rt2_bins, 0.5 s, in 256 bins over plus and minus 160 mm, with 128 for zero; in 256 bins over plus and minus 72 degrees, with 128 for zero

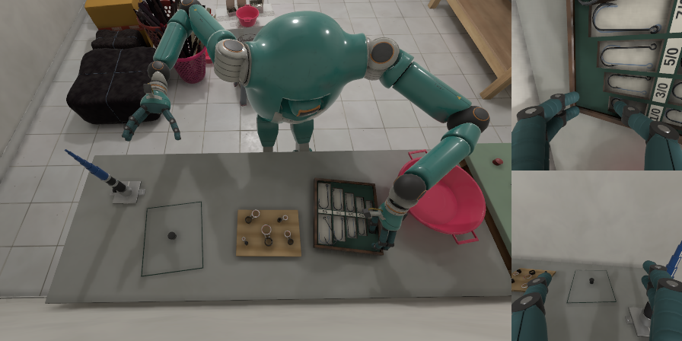R 266 -501 985, 99 -6 -14, -4 -99 12, 126, tips 0 -75 146, 12 74 147, -12 74 147. L 604 185 779, 37 -8 -92, -90 20 -38, 49, tips 0 33 145, 12 -33 146, -12 -33 147. Base. Camera 700 -221 1567, -43 4 -90, 10 99 -1

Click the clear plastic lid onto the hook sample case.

0 128 128 128 128 128 128 0 128 128 128 128 128 128 128 128 128 128 131 145 128 128 128 154 128 128 128 128 128 128 128 128 128 128 128 128
